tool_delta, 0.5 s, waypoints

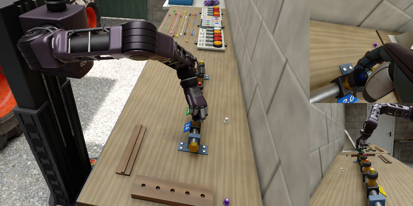R 157 546 652, 0 100 0, 43 0 -90, 25, tips 9 20 104, 21 57 105, 6 59 105, -9 36 47, -18 35 43. Base. Camera 1495, 0 60 80, 100 0 0

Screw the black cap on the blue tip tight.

R499500500500500515485t516528489i497485495m499487495r500500500l500500500 B500500500
